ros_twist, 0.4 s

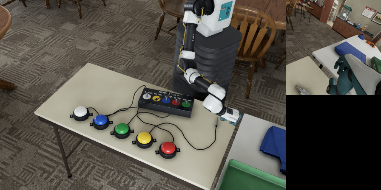R 502 -274 88, -7 24 -97, 62 77 14, 18, tips 17 24 106, 17 70 108, 7 43 74, -10 40 66, -21 39 60. Base. Camera 1181 -1265 1315, -62 39 -68, 53 85 0

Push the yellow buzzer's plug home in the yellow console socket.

twist: {linear: {x: -0.030, y: -0.008, z: -0.010}, angular: {x: 0.08, y: 0.18, z: -0.06}}
gripper: {position: 0.018}
thumb: {thumb_x: 0.000, thumb_y: 0.000, thumb_z: 0.000}
index: {index_x: 0.000, index_y: 0.000, index_z: 0.000}
middle: {middle_x: 0.000, middle_y: 0.000, middle_z: 0.000}
ring: {ring_x: 0.000, ring_y: 0.000, ring_z: 0.000}
little: {little_x: 0.000, little_y: 0.000, little_z: 0.000}
cmd_vel: {linear: {x: 0.000, y: 0.000}, angular: {z: 0.000}}
